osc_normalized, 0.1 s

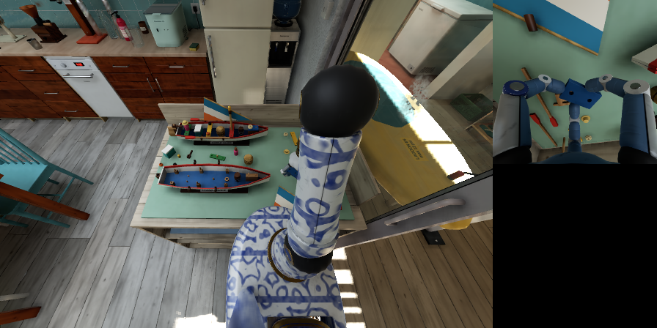R 382 -67 944, -1 0 -100, 70 71 0, 36, tips 0 -25 132, 23 12 132, -23 13 132. Base. Head 0 57. Camera 10 151 1594, 55 0 -84, 0 -100 0

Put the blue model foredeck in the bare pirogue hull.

[-0.010, 0.173, 0.059, 0.002, -0.005, 0.224, 0.71, 0.000, 0.000, 0.000, -0.006, 0.001, -0.003, 0.000, 0.000, 0.000, 0.000, 0.000, 0.000, 0.000, 0.000]
